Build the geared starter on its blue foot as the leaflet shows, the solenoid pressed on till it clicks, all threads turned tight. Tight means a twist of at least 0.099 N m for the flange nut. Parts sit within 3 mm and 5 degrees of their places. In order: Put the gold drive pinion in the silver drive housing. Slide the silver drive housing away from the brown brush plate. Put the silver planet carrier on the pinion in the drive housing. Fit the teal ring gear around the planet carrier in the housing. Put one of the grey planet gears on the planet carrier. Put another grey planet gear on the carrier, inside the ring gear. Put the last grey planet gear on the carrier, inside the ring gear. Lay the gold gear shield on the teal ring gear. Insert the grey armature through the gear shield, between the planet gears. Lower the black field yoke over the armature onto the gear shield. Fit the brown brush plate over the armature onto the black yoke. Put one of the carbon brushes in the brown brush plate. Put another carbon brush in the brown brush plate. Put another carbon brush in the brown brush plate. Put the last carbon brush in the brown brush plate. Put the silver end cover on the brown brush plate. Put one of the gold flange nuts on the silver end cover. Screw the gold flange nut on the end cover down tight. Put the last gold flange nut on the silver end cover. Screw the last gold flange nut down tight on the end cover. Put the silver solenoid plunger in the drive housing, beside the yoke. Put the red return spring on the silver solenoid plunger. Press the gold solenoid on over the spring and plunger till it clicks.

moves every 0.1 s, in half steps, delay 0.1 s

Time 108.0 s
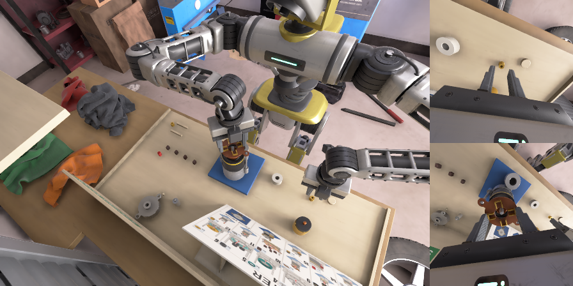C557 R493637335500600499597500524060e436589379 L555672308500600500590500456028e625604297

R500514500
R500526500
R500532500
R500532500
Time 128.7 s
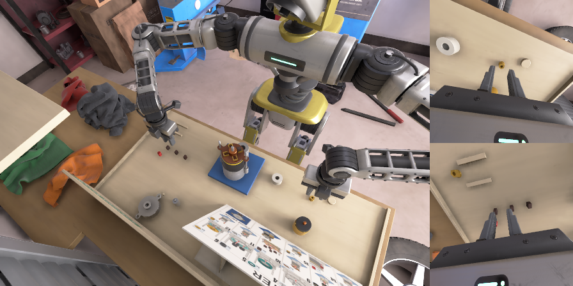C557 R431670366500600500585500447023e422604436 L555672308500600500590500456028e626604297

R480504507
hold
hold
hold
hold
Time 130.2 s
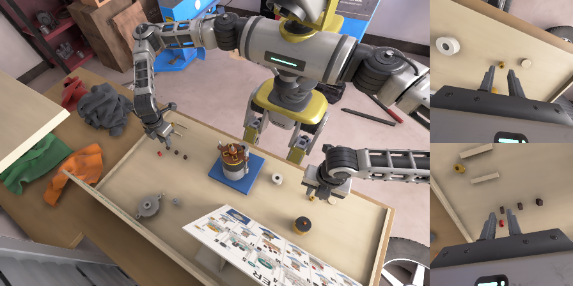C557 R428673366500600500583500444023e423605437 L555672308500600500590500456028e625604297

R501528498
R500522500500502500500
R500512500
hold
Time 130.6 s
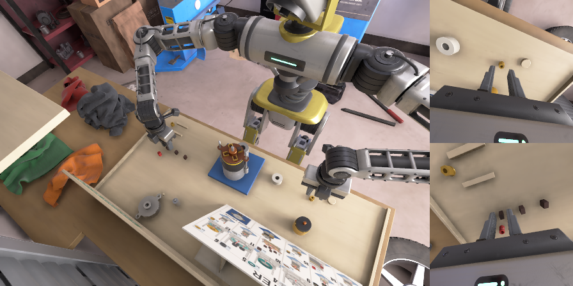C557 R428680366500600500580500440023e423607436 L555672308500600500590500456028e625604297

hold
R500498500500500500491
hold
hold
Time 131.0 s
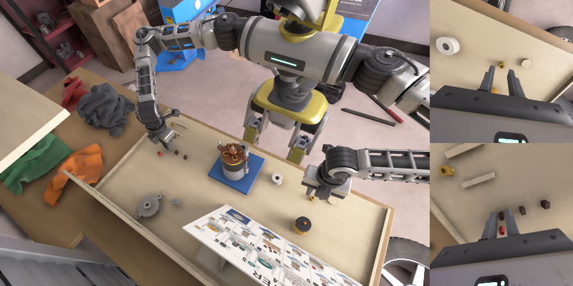C557 R428680366500600500580500440014e423607436 L555672308500600500590500456028e625604297

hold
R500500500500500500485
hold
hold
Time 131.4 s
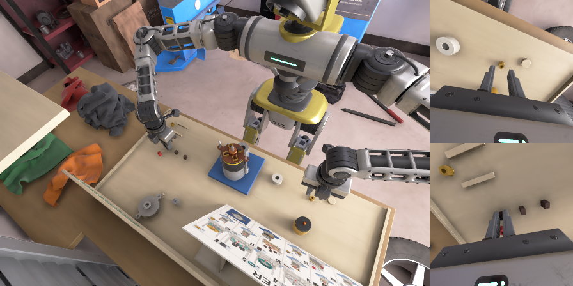C557 R428679366500600500580500440008e423607436 L555672308500600500590500456028e625604297

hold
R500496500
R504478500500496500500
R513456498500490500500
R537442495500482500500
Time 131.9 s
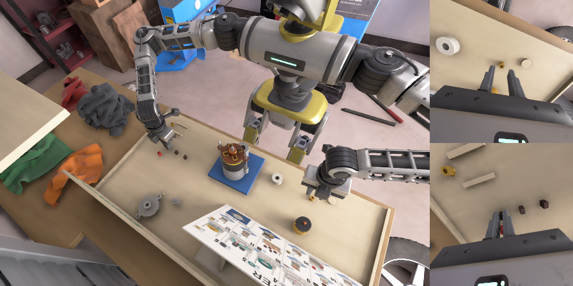C557 R429676366500600500581500442008e423606437 L555672308500600500590500456028e625604297

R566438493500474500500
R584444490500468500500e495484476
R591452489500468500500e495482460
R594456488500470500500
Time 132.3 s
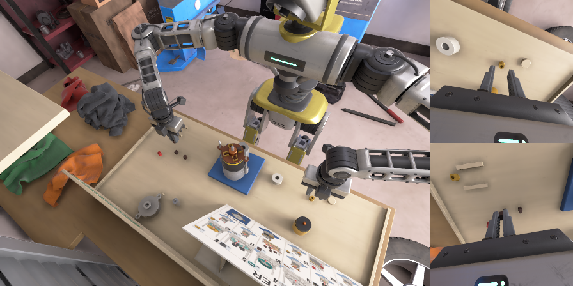C557 R444663364500600499591500459008e422602432 L555672308500600500590500456028e625604297

R594456488501470498500
R593456486501468498500
R592456483501468498500
R591454477500470500500
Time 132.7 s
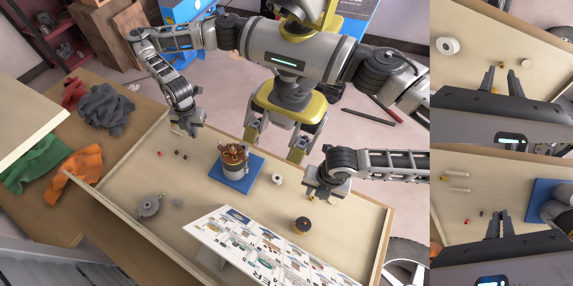C557 R464654362500600500598500482008e421600417 L555672308500600500590500456028e625604297

R587452471500470500500
R582452464501468498500
R577452454501470498500
R562458443500472500500
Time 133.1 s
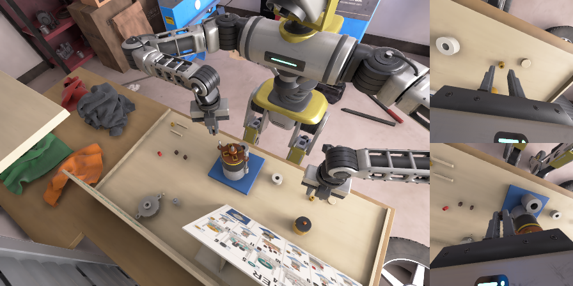C557 R481644356500600500600500503008e425596401 L555672308500600500590500456028e625604297

R546466439498474499500e537474429
R527480448498480499500
R512490463500488500500
R505496480500494500500
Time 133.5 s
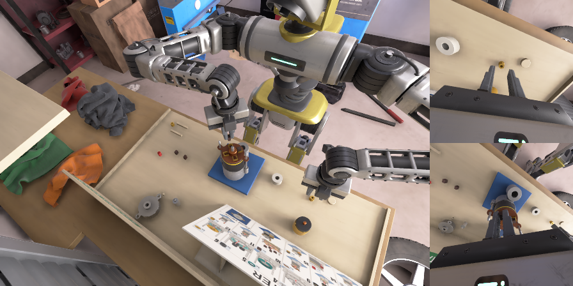C557 R492637343500600500597500523008e433591383 L555672308500600500590500456028e625604297

hold
hold
hold
hold
hold
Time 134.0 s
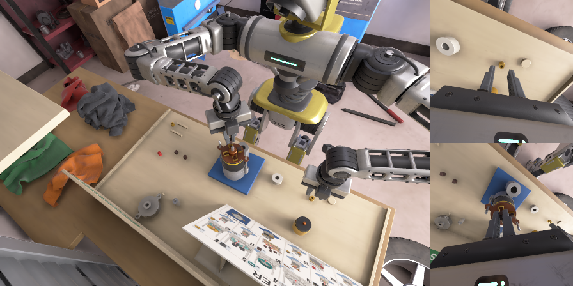C557 R492637341500600500597500524008e434591383 L555672308500600500590500456028e625604297

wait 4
R500516500
R500530500500498500500
R500528500
R501516498
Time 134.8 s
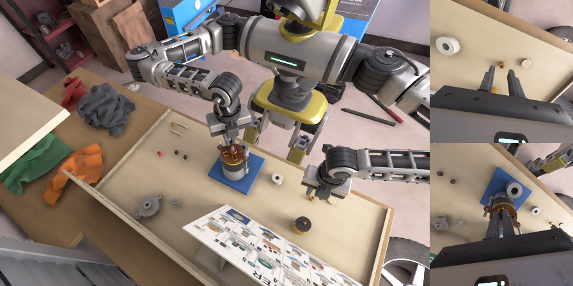C557 R492641341500600500597500525008e433594383 L555672308500600500590500456028e625604297

R500510500
R500508500
hold
R500502500
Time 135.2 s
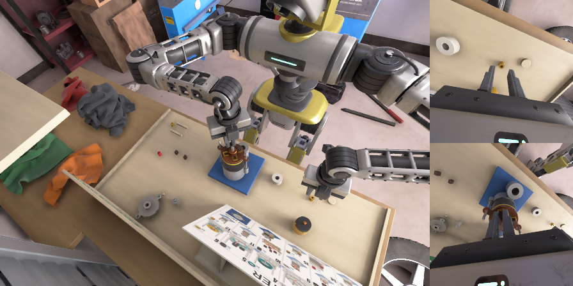C557 R492643341500600500597500525008e433594383 L555672308500600500590500456028e625604297

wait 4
R499502502
R499506502
hold
R502502501500500500510
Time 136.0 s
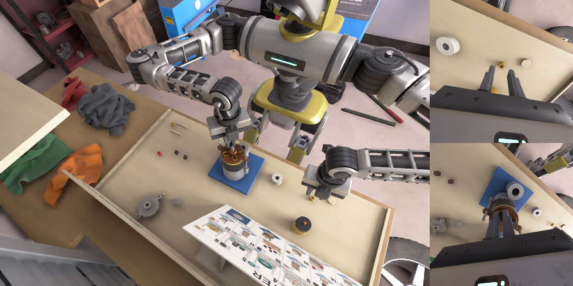C557 R492643341500600500597500525008e433595383 L555672308500600500590500456028e625604297

R502502501500500500507
hold
hold
R500496500
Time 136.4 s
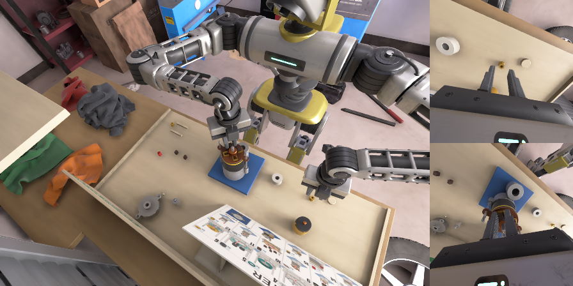C557 R492644341500600500597500525015e433595383 L555672308500600500590500456028e625604297

R500478500500502500500
R497456501500504500500
R492438509500512500500
R482432520500520500500
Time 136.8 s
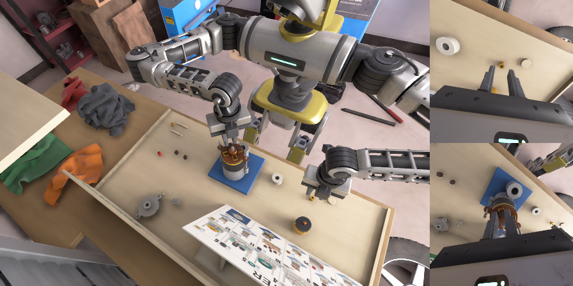C557 R491637342500600500597500523015e433591384 L555672308500600500590500456028e625604297

R461456533500524500500
R440492546500526500505
R429526545500528500500
R429550533500528500507e466530582
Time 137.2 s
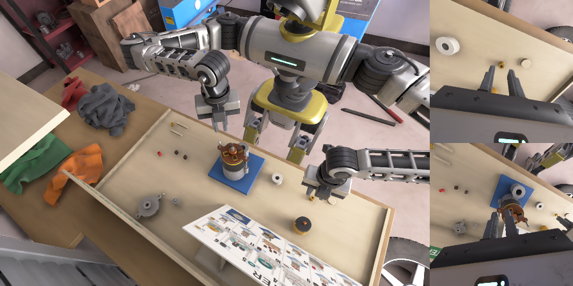C557 R482631350500600499600500504020e426590398 L555672308500600500590500456028e626604297

R431566521500526500500e474534575
R433572513502526501500e484532562
R435574505502526501500
R436574496500528500500
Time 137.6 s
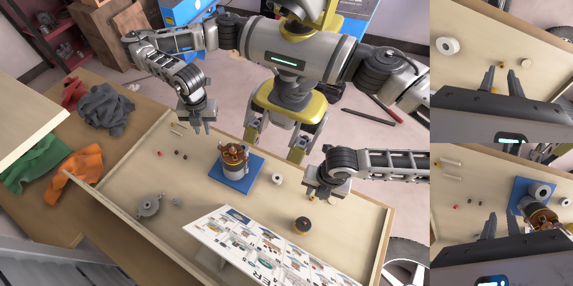C557 R467645354500600500599500483022e422598412 L555672308500600500590500456028e626605297

R436574492500528500500
R440574489500526500503
R446570490499524502500
R453562494499522502500
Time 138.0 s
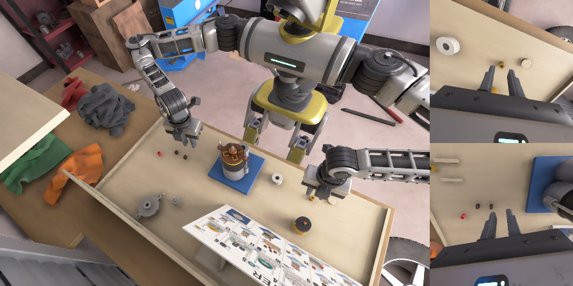C557 R453662352500600500593500464025e422605417 L555672308500600500590500456028e626605297

R466546499500516500500
R477532503500510500500
R489516503
R497504501499502502500
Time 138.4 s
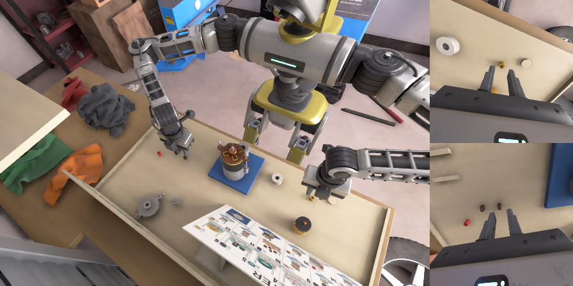C557 R446671352500600500589500454025e422608420 L555672308500600500590500456028e626605297

hold
hold
R500508500500508500500
R499518502500516500500
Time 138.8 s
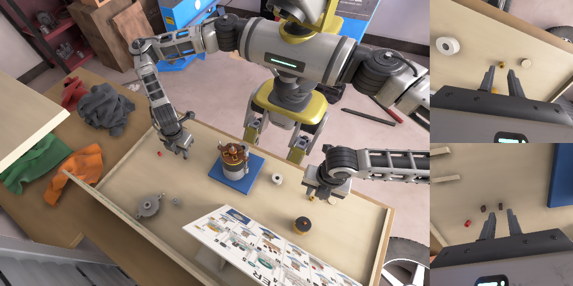C557 R446671352500600500589500453025e422608420 L555672308500600500590500456028e626605297

R499526502500518500500
R499528502500516500500
R500528500
R500526500500504500500
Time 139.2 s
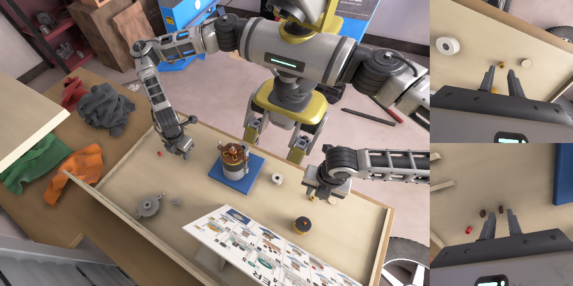C557 R446676353500600500582500443025e422610420 L555672308500600500590500456028e626605297

R500516500
R500506500
hold
R500500500500498500490
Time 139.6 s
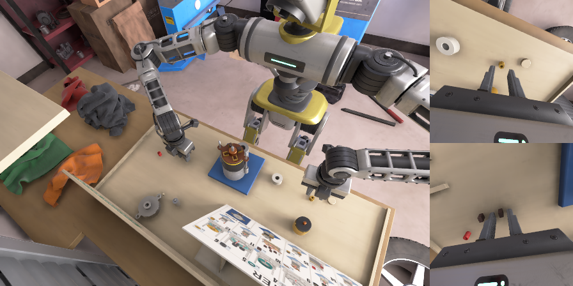C557 R446680353500600500581500441025e422611419 L555672308500600500590500456028e626605297

hold
hold
hold
R500500500500500500485
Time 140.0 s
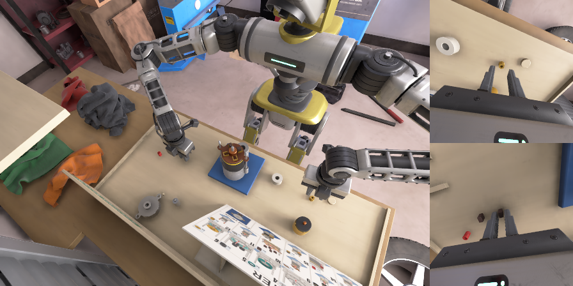C557 R446680353500600500582500442015e422611419 L555672308500600500590500456028e626605297

hold
hold
hold
R502496501500502500500
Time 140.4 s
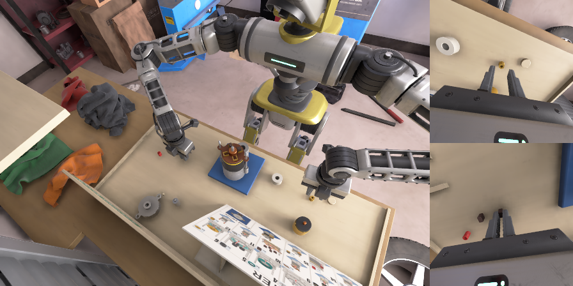C557 R446680353499600500582500442008e422611419 L555672308500600500590500456028e626605297

R503474499500506500500
R508450493500510500500
R526432482500520500500
R544422470501528498500
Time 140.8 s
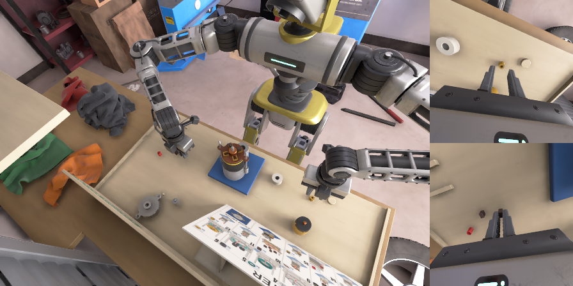C557 R447672352500600500578500437008e422610419 L555672308500600500590500456028e626605297

R557420461501532498500e505472443
R562426455500534500500e511466428
R566432452500534500500
R569436451500534500500
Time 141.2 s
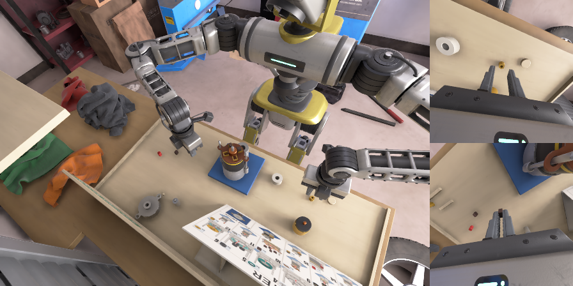C557 R460655343500600500560500420008e423604407 L555672308500600500590500456028e626605297

R572436453500534500500
R575440460500532500500
R576448474498530499500
R575460489498528499500
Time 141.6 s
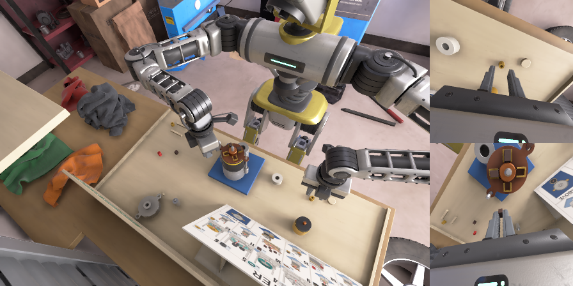C557 R476642333500600500539500408008e429597390 L555672308500600500590500456028e626605297

R559474501500522500500
R540486506500514500500
R519494506
hold
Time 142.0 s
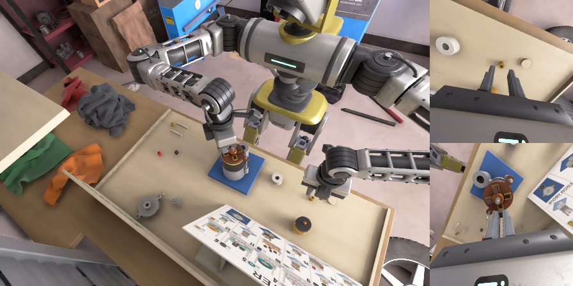C557 R488637334500600500525500403008e435594381 L555672308500600500590500456028e626605297

R500500500
hold
R500500500500502500500
hold
hold
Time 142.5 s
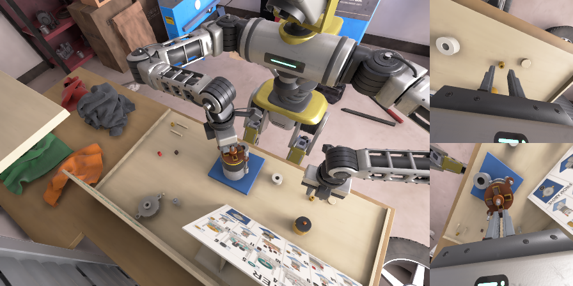C557 R488636334500600500525500403008e435593381 L555672308500600500590500456028e626605297

hold
hold
R500516500
R499530502
R499528502
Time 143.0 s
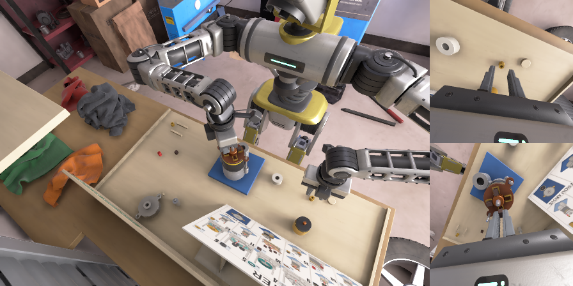C557 R488639334500600500525500403008e435594381 L555672308500600500590500456028e626605297

R500516500
R500510500
R500508500
hold
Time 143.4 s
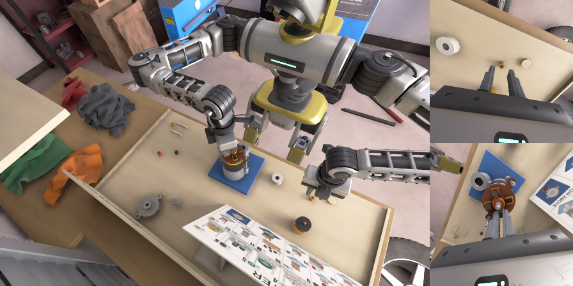C557 R488642334500600500525500403008e434596381 L555672308500600500590500456028e626605297

R500502500
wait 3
R500502500
R498506499
hold
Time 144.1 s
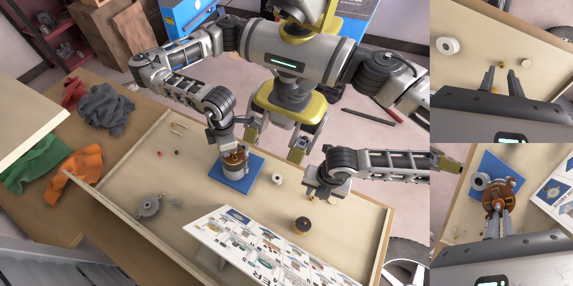C557 R488643334500600500525500403008e434597382 L555672308500600500590500456028e626605297

R498502499500500500510
R500500500500500500507
hold
R500500500
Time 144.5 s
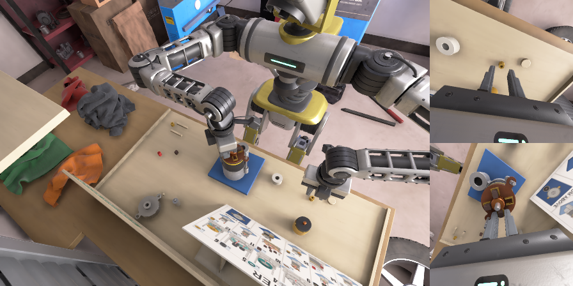C557 R487644334500600500525500403015e434597382 L555672308500600500590500456028e626605297

R500496500
R500478500500498500500
R496458500500496500500
R482444504500490500500e496466511
R463444509500484500500
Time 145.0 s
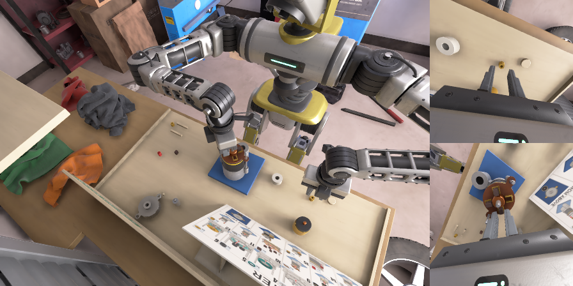C557 R487637334500600500527500404015e434593383 L555672308500600500590500456028e626605297

R436472517500478500500
R416506524500476500505
R413534529500474500500
R418548532500474500503
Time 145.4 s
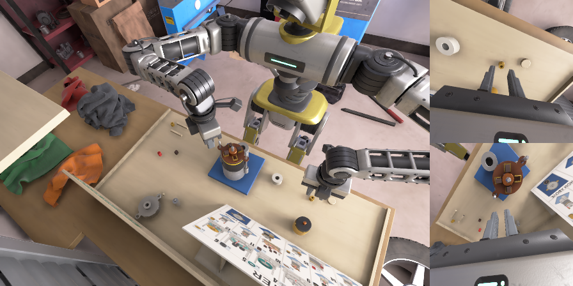C557 R472634338500600499543499410020e427595395 L555672308500600500590500456028e626605297

R424556533502476501500
R429560536502476501500
R434564536500474500500
R436568540500474500500
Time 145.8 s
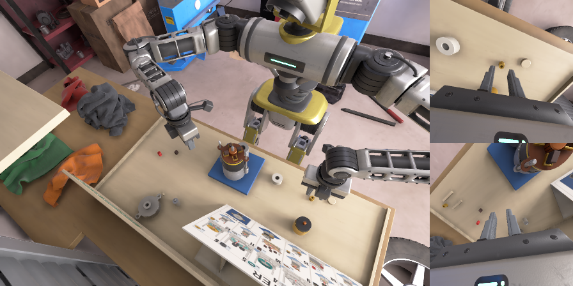C557 R457645345500600500557500418022e423600407 L555672308500600500590501456028e626605297

R440570542500474500500e493520570
R443570541500476500503e497512563
R449564538499478502500
R458558534499480502500
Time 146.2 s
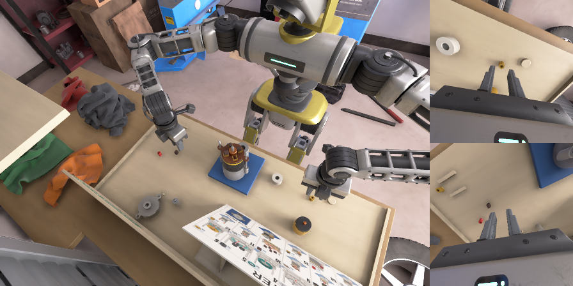C557 R442662355500600500573500432025e421606425 L555672308500600500590500456028e626605297

R471546523500484500500
R481532514500490500500
R490516506
hold
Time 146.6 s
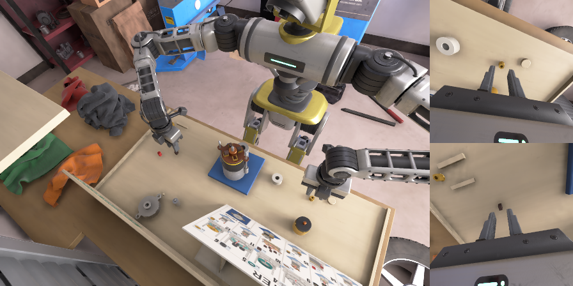C557 R436671359500600500580500440025e422608430 L555672308500600500590500456028e626605297

hold
hold
R501520498500496500500
R502540497500492500500
R501542498
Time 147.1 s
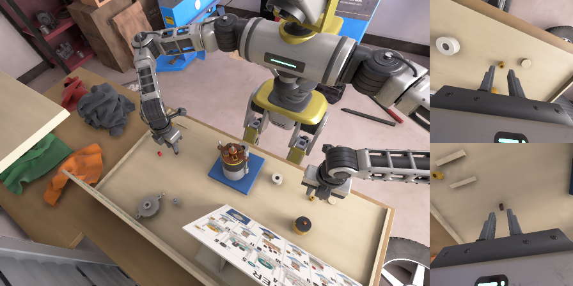C557 R436674359500600500581500441025e422609429 L555672308500600500590500456028e626605297

R500532500500498500500
R501518498
hold
R500500500
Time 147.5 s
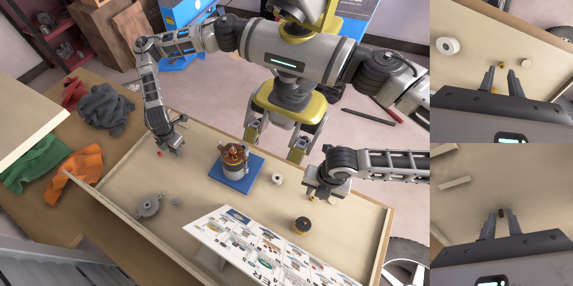C557 R436680359500600500582500443025e422611428 L555672308500600500590500456028e626605297

R500500500500500500490
R500500500
hold
hold
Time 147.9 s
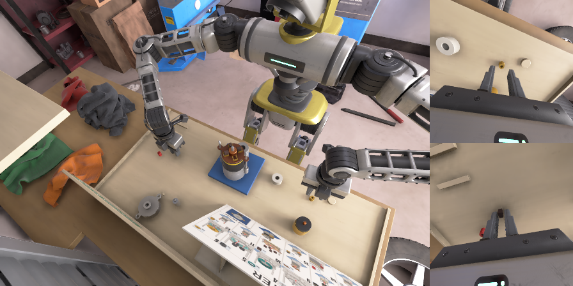C557 R436680359500600500582500443015e422611428 L555672308500600500590500456028e626605297

R500500500500500500485
hold
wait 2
R500496500
R506480497
